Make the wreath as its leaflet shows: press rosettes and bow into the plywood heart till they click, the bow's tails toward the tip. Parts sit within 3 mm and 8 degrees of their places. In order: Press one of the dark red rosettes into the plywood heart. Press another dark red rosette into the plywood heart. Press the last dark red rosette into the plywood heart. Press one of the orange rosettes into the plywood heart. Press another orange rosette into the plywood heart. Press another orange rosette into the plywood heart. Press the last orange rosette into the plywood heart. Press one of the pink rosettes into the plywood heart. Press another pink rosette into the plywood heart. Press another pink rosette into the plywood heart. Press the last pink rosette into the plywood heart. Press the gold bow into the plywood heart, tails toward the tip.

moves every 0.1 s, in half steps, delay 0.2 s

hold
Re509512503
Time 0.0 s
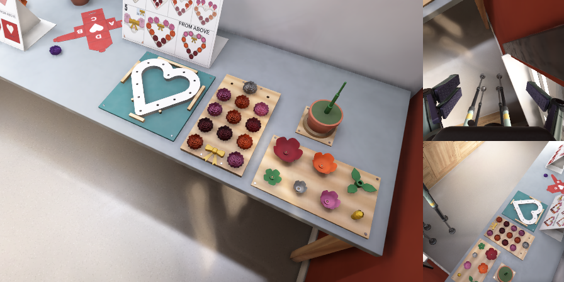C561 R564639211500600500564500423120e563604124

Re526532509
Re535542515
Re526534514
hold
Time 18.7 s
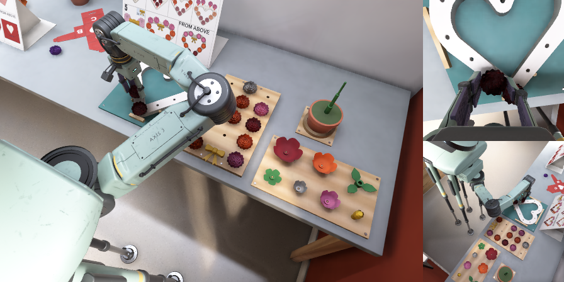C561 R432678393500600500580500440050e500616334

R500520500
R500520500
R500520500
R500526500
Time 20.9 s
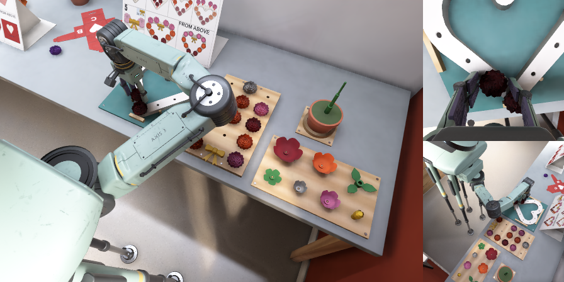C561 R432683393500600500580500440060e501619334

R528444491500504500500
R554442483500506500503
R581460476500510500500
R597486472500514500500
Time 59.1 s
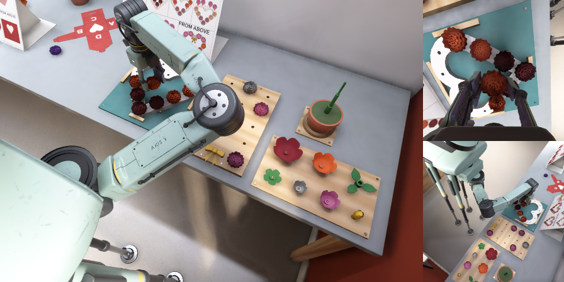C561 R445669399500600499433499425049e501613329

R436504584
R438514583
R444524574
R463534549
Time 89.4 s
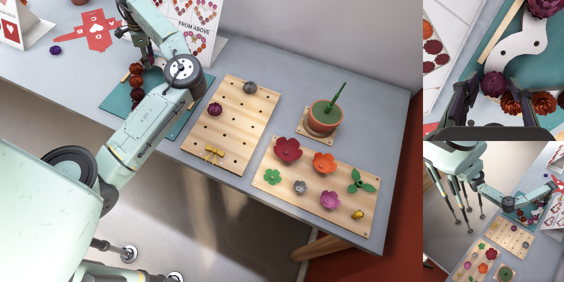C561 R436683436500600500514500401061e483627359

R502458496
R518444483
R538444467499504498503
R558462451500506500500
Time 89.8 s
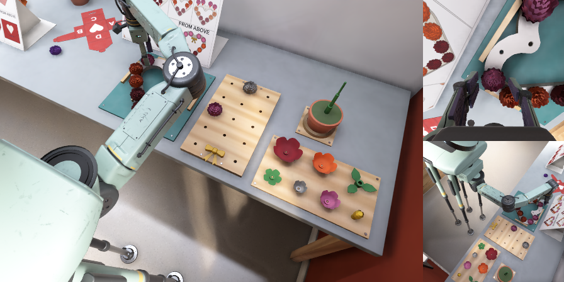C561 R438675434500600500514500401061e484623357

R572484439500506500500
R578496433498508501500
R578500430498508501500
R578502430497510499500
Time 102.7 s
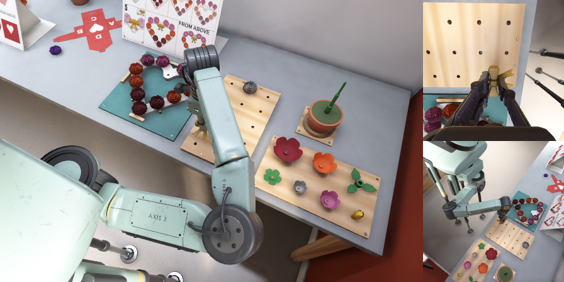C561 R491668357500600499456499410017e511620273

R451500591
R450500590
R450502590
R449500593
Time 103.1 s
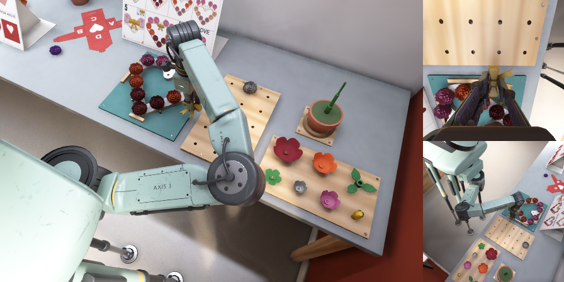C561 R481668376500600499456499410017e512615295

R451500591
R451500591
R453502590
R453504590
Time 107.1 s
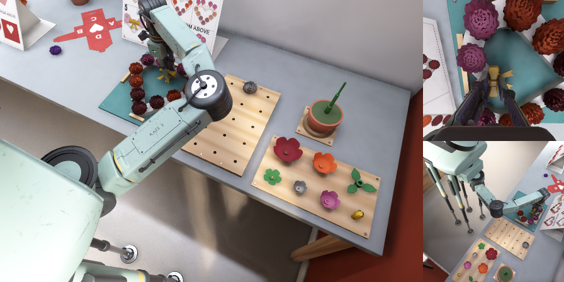C561 R457681420500600500456500410017e498620339

R500506500500502500510
R500504500500502500509
hold
hold
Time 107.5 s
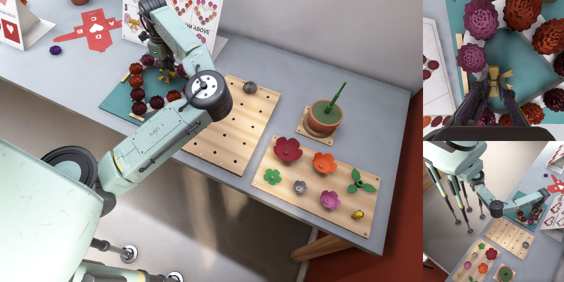C561 R457681420500600501455501411021e499620339

R500498500
R500482500
R499462498
R497440495
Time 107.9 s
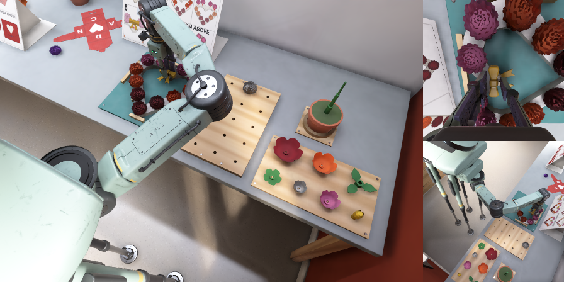C561 R457680420500600500455500411027e498620339

R494424487498500501540
R487422470500500500540
R478428454500500500540
R471442443497500499540e510488476
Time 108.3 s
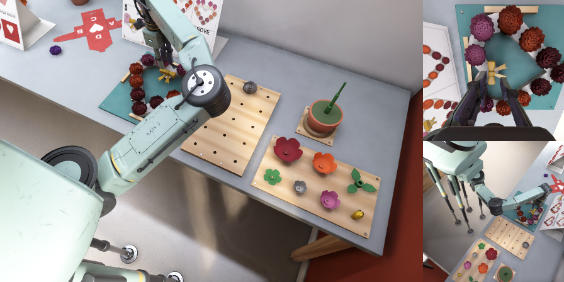C561 R456665417500600501455501411032e497613336

R469452441497500499540e513500479
R477466453500500500540
R484476465500500500540
R491488480498500501540
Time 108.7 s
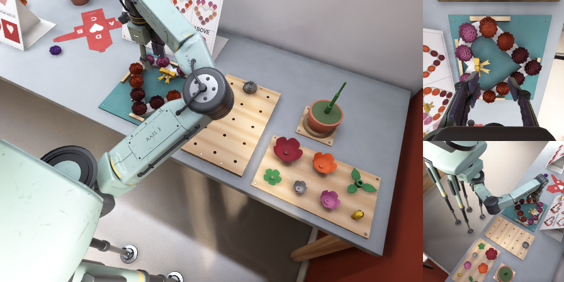C561 R450654405500600501455501411066e499610331

R498498494498500501540
R500502500498500501536
hold
hold
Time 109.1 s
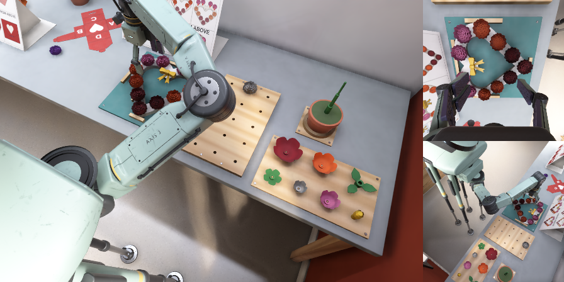C561 R449652403500600501455501411097e499609329

hold
hold
R500502500
hold
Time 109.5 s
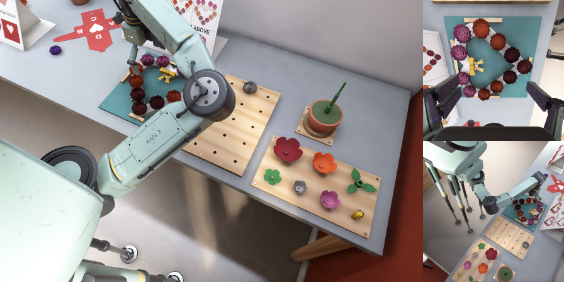C561 R448652403500600500455500411120e499609330

hold
hold
hold
hold
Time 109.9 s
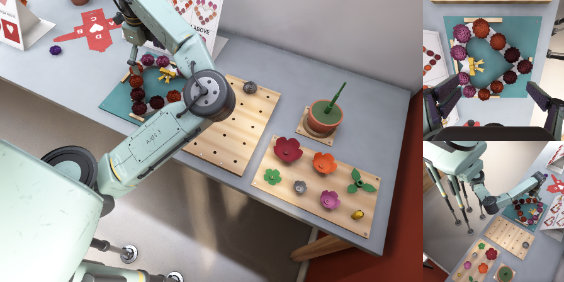C561 R448652403500600500455500411120e499609330

hold
hold
hold
hold
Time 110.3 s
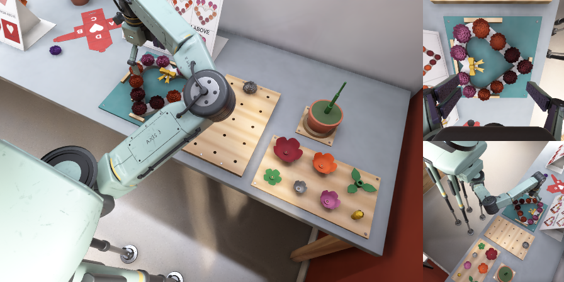C561 R448652403500600500455500411120e499609330

hold
hold
hold
hold
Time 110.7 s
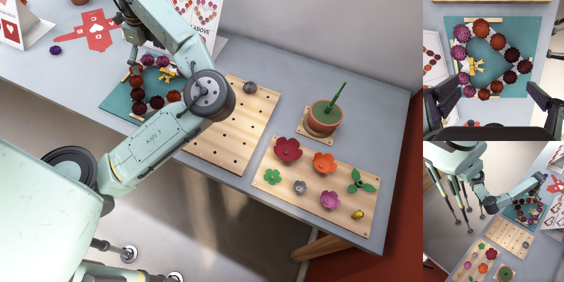C561 R448652403500600500455500411120e499609330

done
